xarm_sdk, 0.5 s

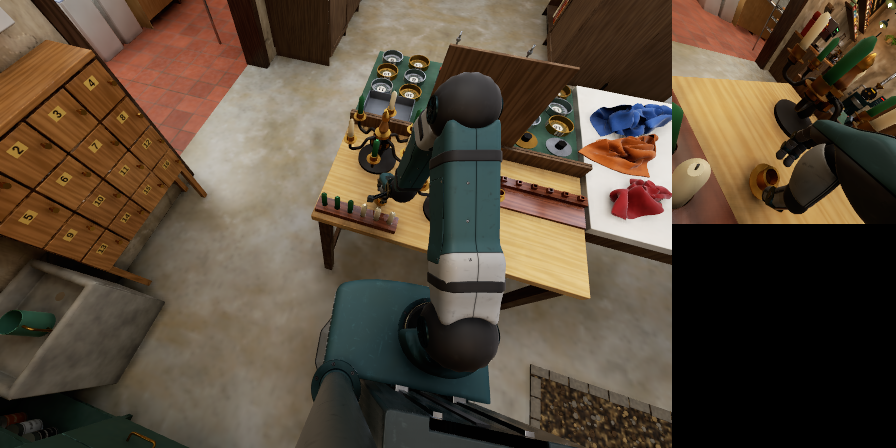R 544 103 54, 0 0 -100, 98 18 0, 40, tips 15 19 124, 24 75 125, 7 74 125. Base. Camera 1 184 886, 43 8 -90, 17 -98 0
arm.set_servo_cartesian([543.7, 103.2, 54.3, -179.7, 0.1, 100.4])
arm.set_gripper_position(354)
arm.move_thumb(15.3, 19.5, 124.0)
arm.move_index(24.0, 74.5, 125.2)
arm.move_middle(6.5, 74.4, 125.2)
base.move(0.0, 0.0, 0.0)

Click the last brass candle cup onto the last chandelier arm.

arm.set_servo_cartesian([544.0, 102.7, 42.4, -179.8, 0.1, 100.4])
arm.set_gripper_position(356)
arm.move_thumb(15.4, 19.3, 124.0)
arm.move_index(24.0, 74.4, 125.2)
arm.move_middle(6.5, 74.9, 125.3)
